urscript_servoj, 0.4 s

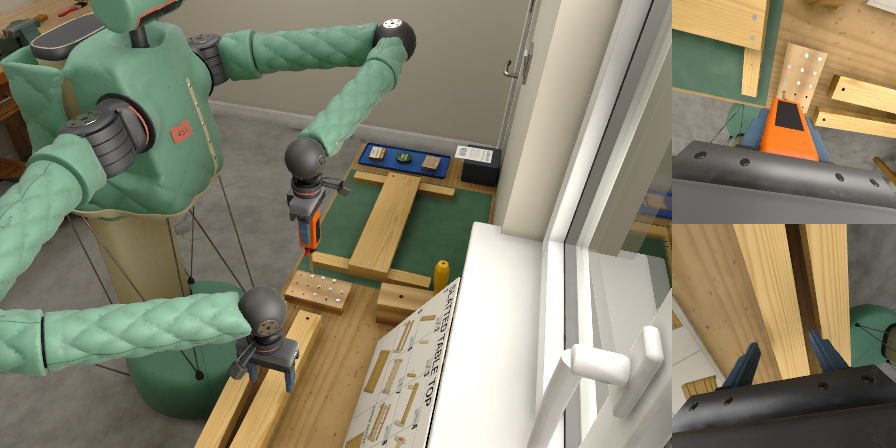R joints 102 83 -115 122 -96 78 -50, 581 -496 80, 0 0 -100, -100 0 0, 69. L joints 100 14 -98 118 94 -81 103, 538 -154 182, 2 0 -100, 0 -100 0, 42. Torso joints 600. Base. Camera 903 -1049 1009, -24 73 -64, 95 32 0
servoj([1.7843, 1.4443, -2.0010, 2.1335, -1.6786, 1.3672, -0.8767]) # right
rq_move(95) # right
servoj([1.7405, 0.2489, -1.7163, 2.0580, 1.6442, -1.4059, 1.7938]) # left
rq_move(158) # left
set_torso([0.600])
set_base([0.000, 0.000, 0.0000])

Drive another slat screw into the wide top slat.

servoj([1.7851, 1.4454, -2.0005, 2.1352, -1.6790, 1.3681, -0.8760]) # right
servoj([1.7543, 0.2531, -1.6963, 2.0610, 1.6675, -1.4210, 1.7911]) # left
rq_move(181) # left
set_base([0.000, 0.000, -0.0001])
